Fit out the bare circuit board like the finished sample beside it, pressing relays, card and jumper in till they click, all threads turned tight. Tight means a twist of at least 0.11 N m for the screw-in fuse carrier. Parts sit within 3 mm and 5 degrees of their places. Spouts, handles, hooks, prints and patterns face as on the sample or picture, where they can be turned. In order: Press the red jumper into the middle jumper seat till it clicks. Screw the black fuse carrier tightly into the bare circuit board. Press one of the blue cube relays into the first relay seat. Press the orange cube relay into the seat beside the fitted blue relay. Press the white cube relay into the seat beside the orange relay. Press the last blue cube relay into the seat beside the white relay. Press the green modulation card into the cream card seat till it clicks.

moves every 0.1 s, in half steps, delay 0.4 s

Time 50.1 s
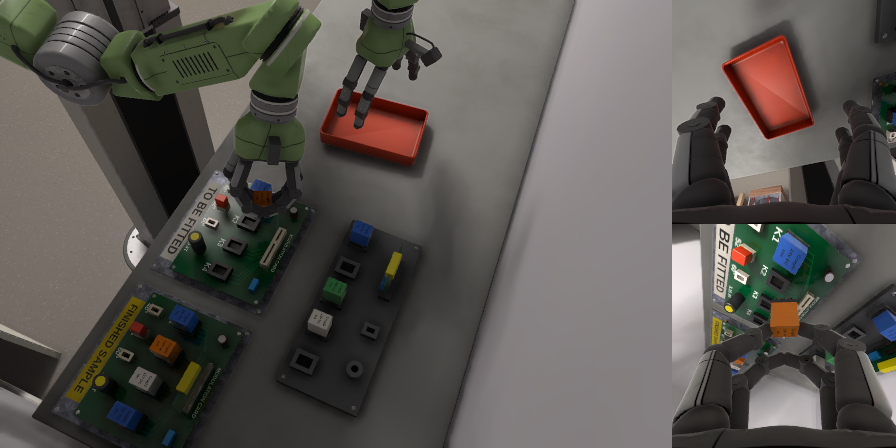C560 R476661352484590460599516496022t518482645i518521646m482505640r482495640e413631390 L524659409500600500435500424126t518574647i518426647m482426647r482574647e471621459

R495514503
R498506502
hold
hold
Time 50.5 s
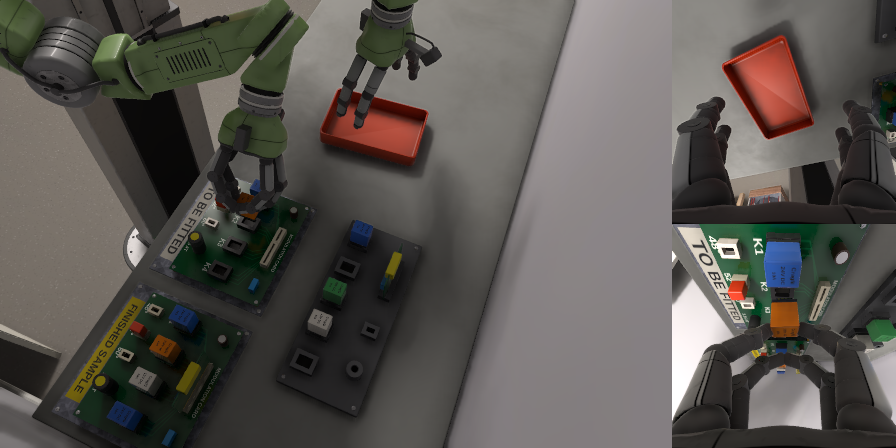C560 R470668355479583449593500463022t518482645i518521646m482505640r482495640e409636392 L524659409500600500435500424126t518574647i518426647m482426647r482574647e471621459

hold
R496502499505500497500
R492506497507500495500
R494508497e492504499
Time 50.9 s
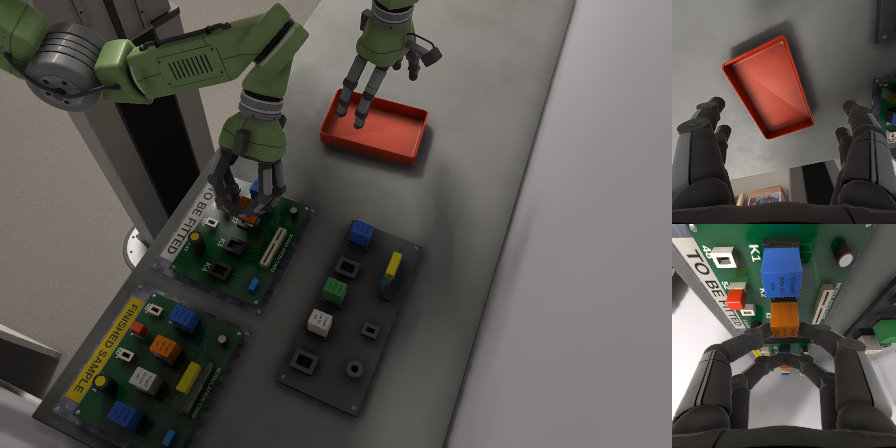C560 R470669355478583448592500462022t518482645i518521646m482505640r482495640e409636392 L524659409500600500435500424126t518574647i518426647m482426647r482574647e471621459

R496512499e496500499
R498514502e498502500
R496518501e496506499
R496524501e496508499
